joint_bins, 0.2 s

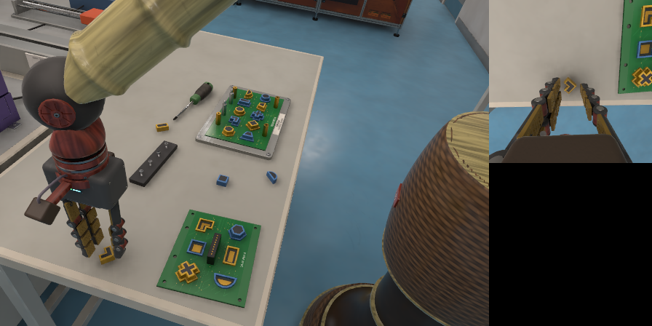R joints -35 52 20 59 0 49 114, 643 433 44, 0 0 -100, -98 -21 0, 35. Torso joints 261. Camera 335 660 531, 27 -71 -65, -90 -43 11

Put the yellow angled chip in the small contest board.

128 130 128 127 128 126 128 68 128
